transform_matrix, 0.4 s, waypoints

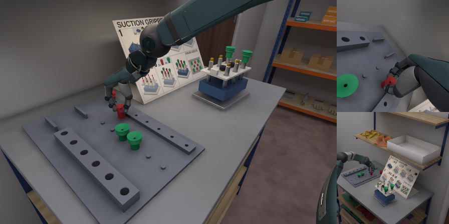R 674 242 52, 0 0 -100, 94 35 0, 18, tips 16 28 124, 24 59 125, 6 62 125. Base. Camera 224 507 365, 57 -62 -54, -71 -70 5
matrix: -0.347 0.938 -0.001 0.674 0.938 0.347 -0.002 0.242 -0.001 -0.001 -1.000 0.052; gripper: 0.018; thumb: 0.016 0.028 0.124; index: 0.024 0.059 0.125; middle: 0.006 0.062 0.125
base: 0.000 0.000 0.000

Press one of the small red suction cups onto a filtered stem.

matrix: -0.338 0.941 0.001 0.660 0.941 0.338 -0.002 0.203 -0.002 0.001 -1.000 0.082; gripper: 0.003; thumb: 0.017 0.047 0.118; index: 0.022 0.049 0.121; middle: 0.006 0.054 0.121
